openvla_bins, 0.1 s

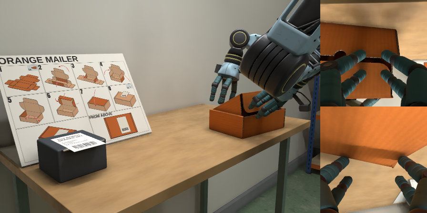R 218 -22 1029, -27 96 4, -49 -10 -87, 74, tips 19 -45 130, 19 45 131, -19 45 131, -19 -45 131. L 309 9 898, -46 60 65, -74 14 -65, 22, tips 18 19 131, 19 -19 131, -19 -20 131, -19 20 131. Base. Camera 1057, -1 -98 -19

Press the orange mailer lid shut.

128 128 127 130 128 130 168 128 128 128 128 128 128 128 128 128 128 128 128 127 128 130 128 128 128 53 128 128 128 128 128 128 128 128 128 128 128 128 128 128 128
